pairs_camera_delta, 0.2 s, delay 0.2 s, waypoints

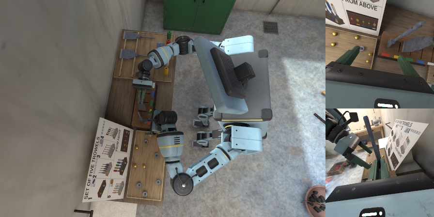R -128 -42 1111, -12 99 -12, -99 -12 2, 7. L -81 89 1120, -51 21 83, 10 -95 30, 110. Base. Camera 1282, 2 -31 -95

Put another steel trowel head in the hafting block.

R: position x=+0 y=+11 z=+7 rotation rx=+0.2 ry=-0.2 rz=+0.0 grip=-7 | L: position x=+0 y=+1 z=+0 rotation rx=+0.0 ry=+0.2 rz=+0.5 | base forward=+0 left=+0 turn_left=+0.0
